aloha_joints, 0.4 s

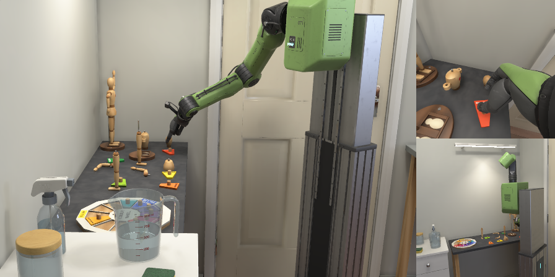R joints -17 45 84 -76 144, 301 -596 64, 35 -26 -90, -57 -82 2, 22, tips 15 21 125, 15 72 125, 7 43 74, -10 40 66. Torso joints 847. Base. Camera 1263 1342 651, -50 -83 -26, -86 51 2
[-0.300, 0.789, 1.473, -1.327, 2.510, 0.23, 0.015, 0.021, 0.125, 0.015, 0.072, 0.125, 0.007, 0.043, 0.074, -0.010, 0.040, 0.066, 0.847, 0.000, 0.000, 0.000]

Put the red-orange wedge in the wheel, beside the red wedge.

[-0.044, 0.686, 1.294, -1.652, 2.666, 0.23, 0.015, 0.021, 0.125, 0.015, 0.073, 0.125, 0.007, 0.044, 0.073, -0.010, 0.040, 0.065, 0.847, 0.000, 0.000, 0.000]
